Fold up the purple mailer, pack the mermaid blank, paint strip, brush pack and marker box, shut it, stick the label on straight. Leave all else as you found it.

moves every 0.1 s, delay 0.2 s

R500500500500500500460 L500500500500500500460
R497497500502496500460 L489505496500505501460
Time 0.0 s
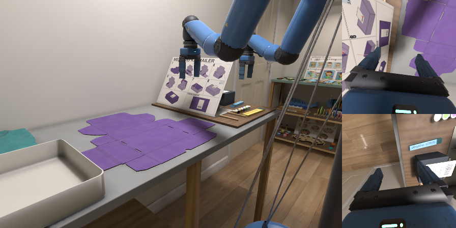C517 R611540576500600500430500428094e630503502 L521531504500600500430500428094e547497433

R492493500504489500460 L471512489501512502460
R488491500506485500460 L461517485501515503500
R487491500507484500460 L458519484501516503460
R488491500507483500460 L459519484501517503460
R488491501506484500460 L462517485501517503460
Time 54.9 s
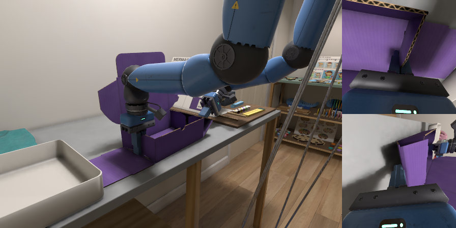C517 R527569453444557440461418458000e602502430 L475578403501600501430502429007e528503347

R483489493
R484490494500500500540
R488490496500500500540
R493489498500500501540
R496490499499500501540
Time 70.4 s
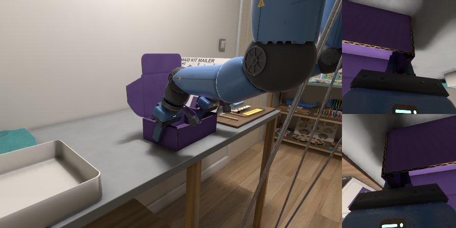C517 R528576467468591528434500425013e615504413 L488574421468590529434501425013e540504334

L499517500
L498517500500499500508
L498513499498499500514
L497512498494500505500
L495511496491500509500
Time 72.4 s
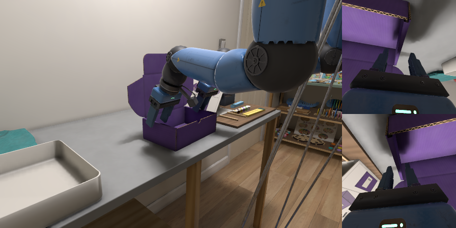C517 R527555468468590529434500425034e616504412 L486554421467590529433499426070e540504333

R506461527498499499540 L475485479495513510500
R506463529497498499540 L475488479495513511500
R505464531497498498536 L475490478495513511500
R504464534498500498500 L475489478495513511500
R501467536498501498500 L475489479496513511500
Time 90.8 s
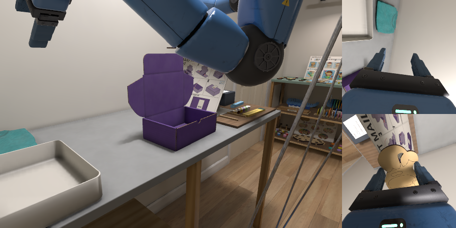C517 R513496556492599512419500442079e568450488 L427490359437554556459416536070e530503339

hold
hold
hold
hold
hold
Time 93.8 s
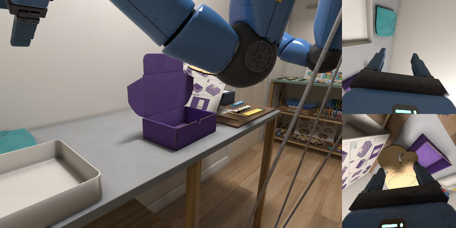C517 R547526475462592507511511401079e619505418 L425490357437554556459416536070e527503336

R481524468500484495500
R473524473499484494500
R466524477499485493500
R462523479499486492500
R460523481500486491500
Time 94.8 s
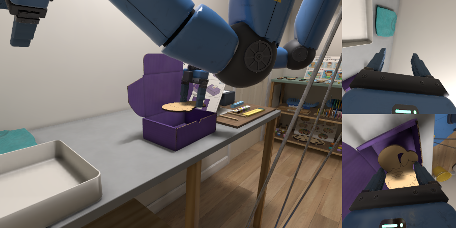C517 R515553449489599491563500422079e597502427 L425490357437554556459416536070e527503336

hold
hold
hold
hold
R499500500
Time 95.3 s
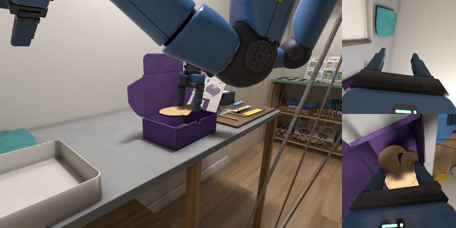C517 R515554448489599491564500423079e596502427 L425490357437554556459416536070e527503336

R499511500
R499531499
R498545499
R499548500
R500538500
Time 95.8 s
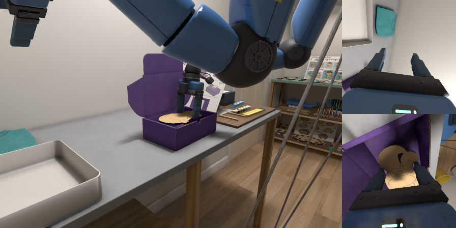C517 R514567448490599491563500423079e595502427 L425490357437554556459416536070e527503336

R500521500
R500508500
hold
R501501500500500500515
hold
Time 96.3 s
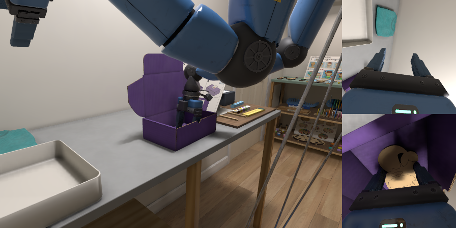C517 R514578448489599491563500423079e594501428 L425490357437554556459416536070e527503336

R500500500
hold
hold
hold
hold
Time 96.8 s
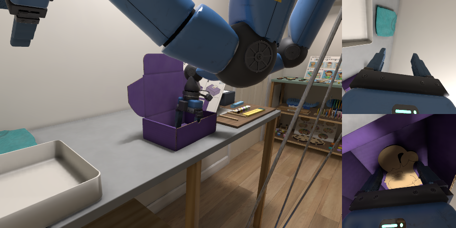C517 R514578448489599491563500423094e594501428 L425490357437554556459416536070e527503336

hold
hold
hold
R499500499
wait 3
R500478500
R501455500
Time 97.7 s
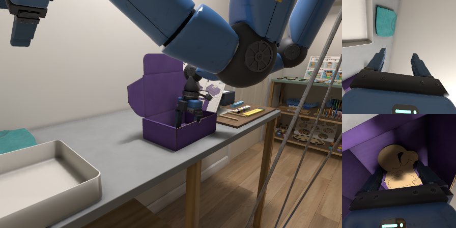C517 R514578448489599491563500423094e594501428 L425490357437554556459416536070e527503336

R502447501
R507452503500500500460
R521467512500500500460
R535484521500500500460
R543496525
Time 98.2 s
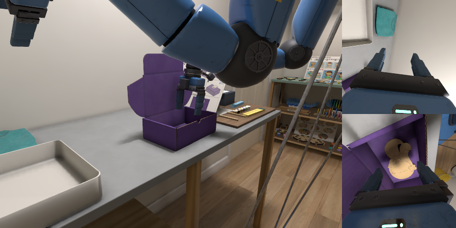C517 R518554451489599492563501423094e599503427 L425490357437554556459416536070e527503336

R546502527
R546504527500499499467
R545505526
R545505527
R545504528
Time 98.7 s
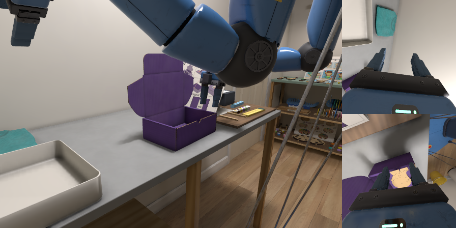C517 R542555465489599491564500423054e613504423 L425490357437554556459416536070e527503336

R544504529
R542504531501499500500
R541503533
R540502534500499499500
R537501537500498499500
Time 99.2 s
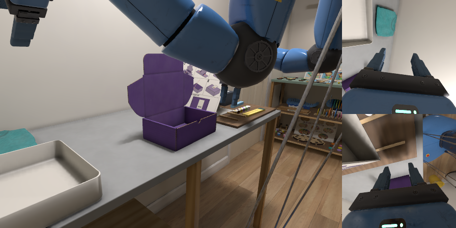C517 R566557482488599491565501424050e616505420 L425490357437554556459416536070e527503336

R534501540500497499500
R530500543501497499500
R527498546501497499500
R525497547500497499500
R522498545500497499500
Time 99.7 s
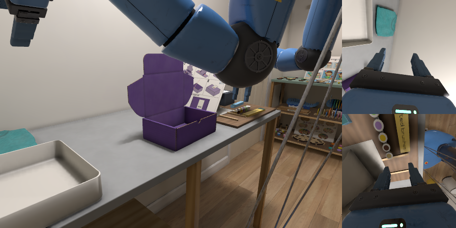C517 R584557504489599490568501427050e613503434 L425490357437554556459416536070e527503336

R515502531
R508506516501499499500
R503505506
R501501501
hold
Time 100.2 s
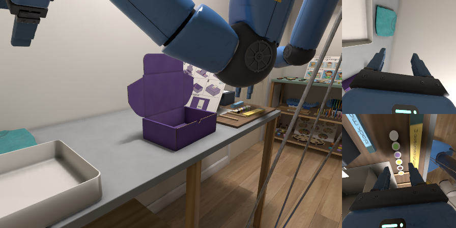C517 R591558519490599490571500429050e612500446 L425490357437554556459416536070e527503336

hold
R501514501
R501527501500501500500
R501531500
R500529500
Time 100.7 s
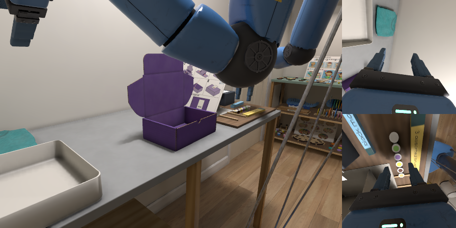C517 R591564519490599490570500429050e612500447 L425490357437554556459416536070e527503336

R500522500
R500514500
R500507499
hold
hold
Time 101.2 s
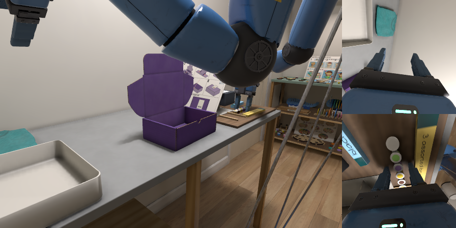C517 R591575519490599490570500429050e611500448 L425490357437554556459416536070e527503336

R500499500500501500460
R500499500500501500460
R500500500500500500460
hold
hold
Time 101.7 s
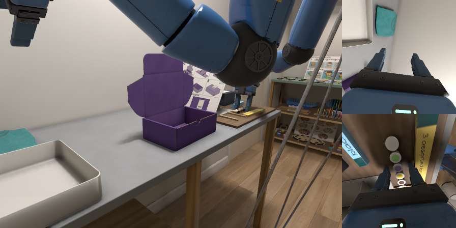C517 R591575519490599490570500428050e612500448 L425490357437554556459416536070e527503336

R500499500500500500461
hold
hold
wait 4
R497482494
R492465485500500501500
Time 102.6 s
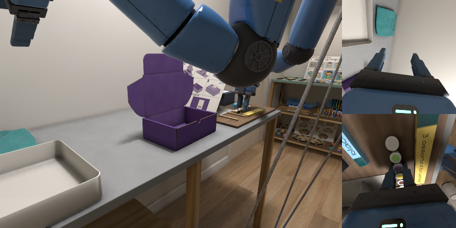C517 R591575519490599490570500428023e611500448 L425490357437554556459416536070e527503336

R485470470499500501500
R480481460
R477486456499501501500
R476488456
R476489457498500501500
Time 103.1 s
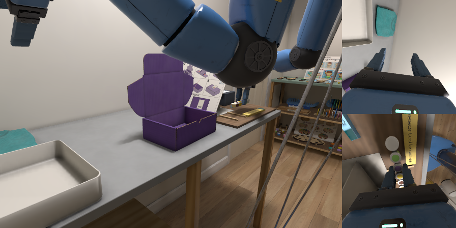C517 R583562503489599490569500428023e613504432 L425490357437554556459416536070e527503336

R474489458
R471490460499500501500
R468491461
R465491464499499501500
R462492467
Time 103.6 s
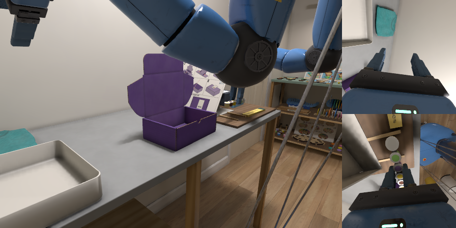C517 R567556480489599489569500428023e617505419 L425490357437554556459416536070e527503336

R460494470499499501500
R458495472
R456495474500499501500
R455496476500498500500
R454496479500498500500
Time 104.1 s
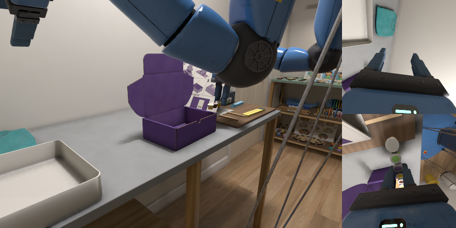C517 R545553463489599489571500429023e615505421 L425490357437554556459416536070e527503336

R453497480500498500500
R452497480500498500500
R452497480500498500500
R453497481500498500500
R456498482500498500500
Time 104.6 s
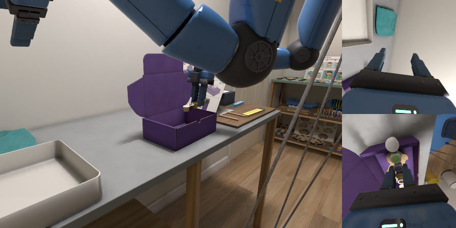C517 R519552452491599489573500432023e598502427 L425490357437554556459416536070e527503336

R470502487
R485507494
R495505498500500501500
hold
hold
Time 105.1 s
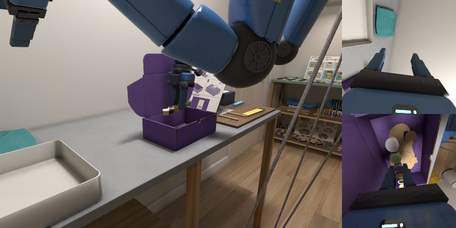C517 R505553446491599489575500433023e587499429 L425490357437554556459416536070e527503336

R500500500
R499503500
R499519503
R500537506501501500500
R500545504
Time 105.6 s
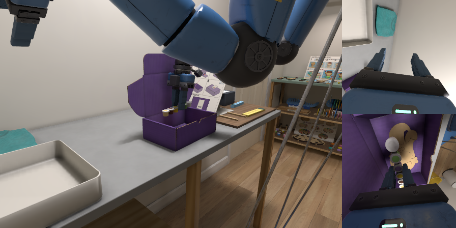C517 R505557447491599489575500433023e587499429 L425490357437554556459416536070e527503336

R500543502
R500529501
R500513500
hold
R502503499500500499510
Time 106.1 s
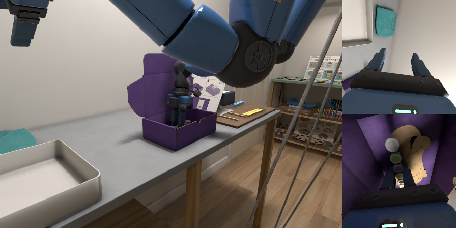C517 R505575448490599490574500433023e585498430 L425490357437554556459416536070e527503336

hold
R501502500501500499500
hold
hold
hold
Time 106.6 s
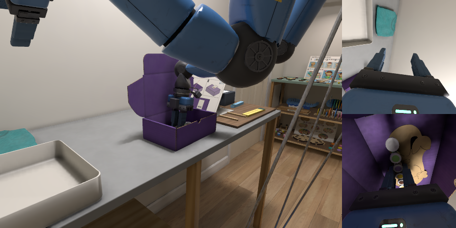C517 R505576448490599489574500433033e585498430 L425490357437554556459416536070e527503336

hold
hold
R500478500
R501455501
R503449502
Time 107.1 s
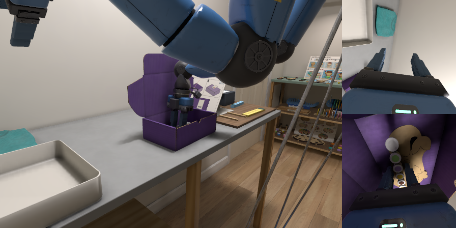C517 R505572448491599490574500433033e586498430 L425490357437554556459416536070e527503336

R508453504500500499525
R522468513500501499500
R536486523501501499500
R543497528501501498500
R544501529
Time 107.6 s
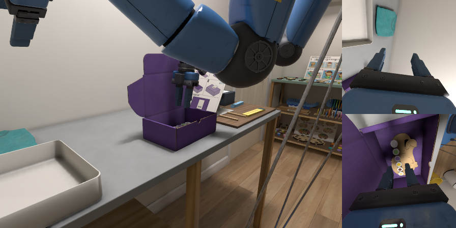C517 R514552454491599491573501432048e594501429 L425490357437554556459416536070e527503336

R544502528501500498500
R544502528502501498500
R544502528
R544503528502501498500
R544503528
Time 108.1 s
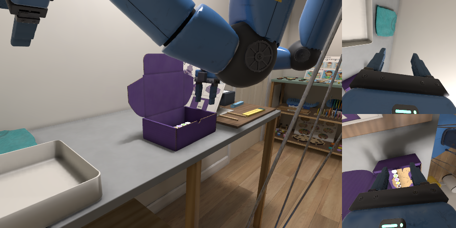C517 R539553470493599493572500431058e607504427 L425490357437554556459416536070e527503336

R544502528501500498500
R544502528502501498500
R543503528
R543502528502501498500
R544502528
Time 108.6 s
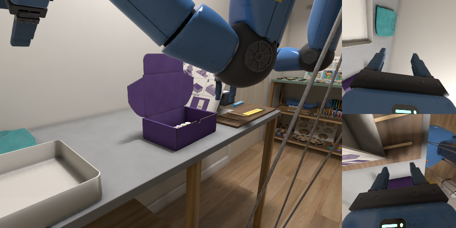C517 R563554485495600495571500430058e613504424 L425490357437554556459416536070e527503336

R544502528502501498500
R544502529
R544502529502500498500
R544503529502501498500
R543503528501501498500
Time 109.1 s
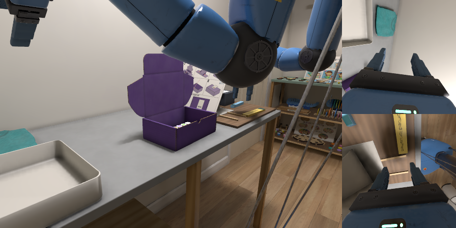C517 R587555501497600498570500429058e614504427 L425490357437554556459416536070e527503336

R541502527501501498500
R529505519
R515509510501500499500
R505506504
R501501501501500499500
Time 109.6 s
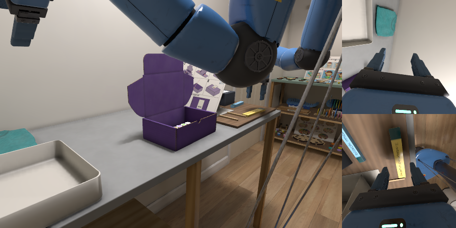C517 R604558512499600499569500428058e615504433 L425490357437554556459416536070e527503336

hold
hold
R500514500500502500500
R500528500500503500500
R501532499500502500500
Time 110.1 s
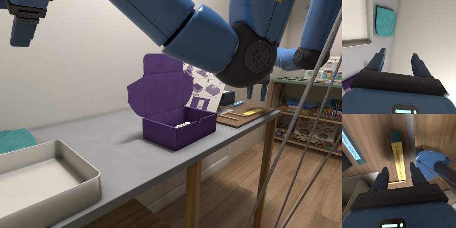C517 R605560513500600500569500428058e615504433 L425490357437554556459416536070e527503336

R501529500
R500522500500501500500
R500514500
R500507499
hold
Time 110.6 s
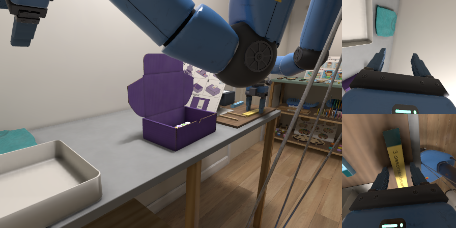C517 R605576513500600500567500425058e615503435 L425490357437554556459416536070e527503336

hold
R500499500500500500460
R500499500500500500460
R500500501500500500460
R500500500
R500500500500500500460
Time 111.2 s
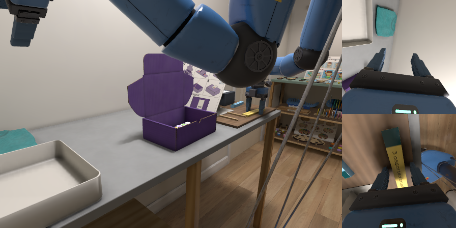C517 R605576512500600500567500425048e615503434 L425490357437554556459416536070e527503336

R500500500500500500466
hold
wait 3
R494481495
R487465489500499500500
R476471480500498500500
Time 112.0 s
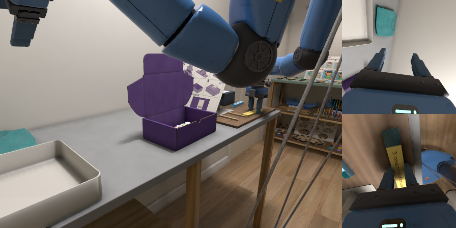C517 R605576512500600500567500425030e615503435 L425490357437554556459416536070e527503336

R466482473500498500500
R462487470500498500500
R461489470499498501500
R461490469499498501500
R461490470500498500500
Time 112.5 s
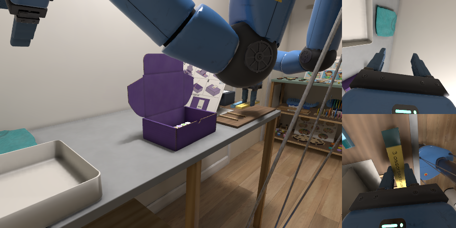C517 R591563501501600501569500427030e615504425 L425490357437554556459416536070e527503336

R462490469499498500500
R461490469499498501500
R461491469499498501500
R461492469
R461494468500499500500
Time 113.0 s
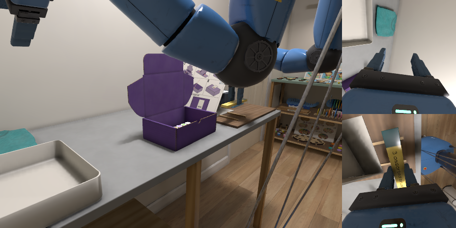C517 R567557483500600500572500430030e616505420 L425490357437554556459416536070e527503336

R461495468
R461495469499499501500
R460496468
R460497468
R461497468
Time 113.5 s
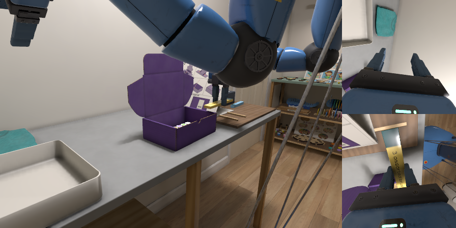C517 R548554467500600501573500432030e613505422 L425490357437554556459416536070e527503336

R461498468
R460498468500499500500
R461498468
R463499469
R474504479
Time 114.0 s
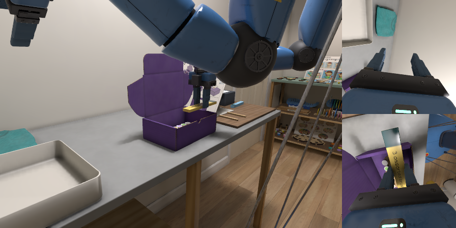C517 R524552448501600501574500432030e598502425 L425490357437554556459416536070e527503336

R487507490
R496505496
hold
hold
hold
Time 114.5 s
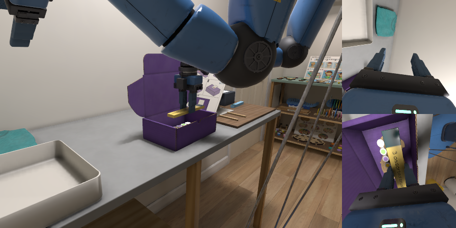C517 R514555440501600500574500432030e592501424 L425490357437554556459416536070e527503336

R500520501
R500540502
R500545501
R500542500499500501500
R500528500
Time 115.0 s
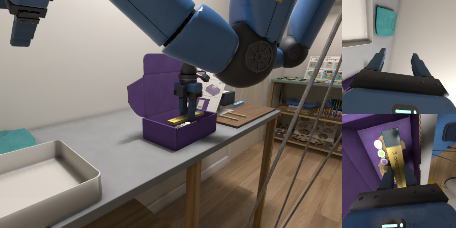C517 R514566440501600500574500432030e592501425 L425490357437554556459416536070e527503336

R500513500
R500504500
R501501499501500500511
hold
R500500500
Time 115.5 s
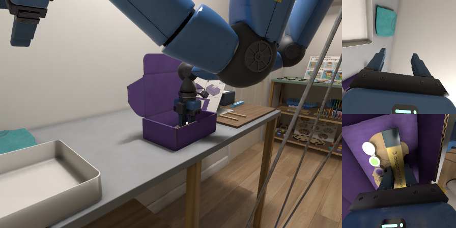C517 R514577440500600500574500432030e591501425 L425490357437554556459416536070e527503336

hold
hold
hold
hold
hold
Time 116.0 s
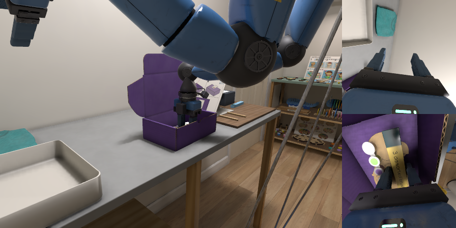C517 R514577440500600500574500432041e591501425 L425490357437554556459416536070e527503336

R500478500
R501456500
R503450501
R508454504500500500497
R522468511
R537484518501500500500
